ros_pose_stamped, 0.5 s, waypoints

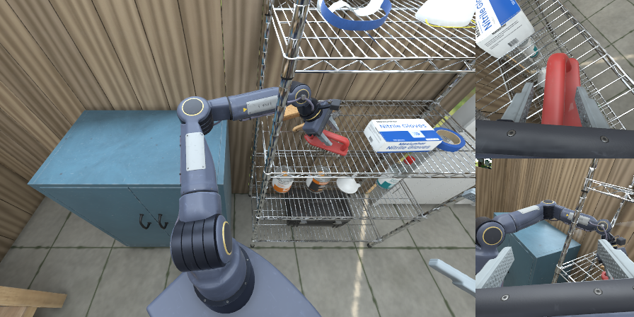R 316 -102 365, -5 100 -7, 94 7 33, 110. L 625 176 142, 43 -58 -70, -90 -22 -37, 54. Camera 26 54 647, 44 44 -78, 71 -71 0
right_pose: {position: {x: 0.3156, y: -0.1018, z: 0.3655}, orientation: {x: -0.409, y: -0.607, z: -0.545, w: 0.410}}
right_gripper: {position: 0.1100}
left_pose: {position: {x: 0.6249, y: 0.1761, z: 0.1423}, orientation: {x: 0.679, y: -0.622, z: 0.383, w: 0.075}}
left_gripper: {position: 0.0539}

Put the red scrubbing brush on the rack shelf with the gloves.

right_pose: {position: {x: 0.3155, y: -0.1018, z: 0.3655}, orientation: {x: -0.409, y: -0.607, z: -0.545, w: 0.409}}
left_pose: {position: {x: 0.5909, y: 0.2106, z: 0.1880}, orientation: {x: 0.679, y: -0.622, z: 0.382, w: 0.075}}
left_gripper: {position: 0.0939}
